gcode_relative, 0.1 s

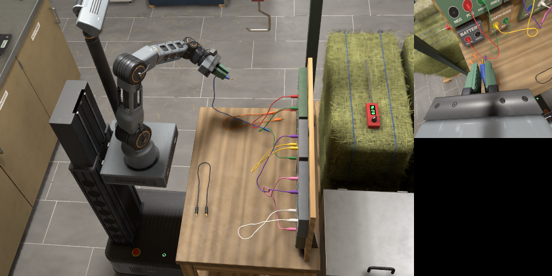R 408 288 317, 81 -26 -52, -30 -95 0, 12. Base. Camera 699 -1162 1812, -17 59 -79, 98 14 -10

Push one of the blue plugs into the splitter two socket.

G91 G1 X-2.9 Y1.5 Z24.0 A0.0 B0.0 C0.0 S0.3
